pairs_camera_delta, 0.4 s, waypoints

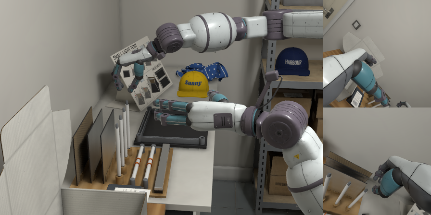R -135 -79 1802, -22 87 44, -95 -29 10, 19, tips 22 38 153, 33 78 154, 9 77 155. L 60 -16 1152, -41 -26 88, 91 -22 36, 119, tips 21 13 152, 30 -130 154, 6 -130 154. Base. Camera 1685, -1 -92 -38

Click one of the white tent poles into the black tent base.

R: position x=+5 y=+21 z=-12 rotation rx=-3.3 ry=+4.6 rz=-4.4 grip=-1 thumb thumb_x=+0 thumb_y=+0 thumb_z=+0 index index_x=+0 index_y=+0 index_z=+1 | L: position x=+0 y=+0 z=+0 thumb thumb_x=+0 thumb_y=+0 thumb_z=+0
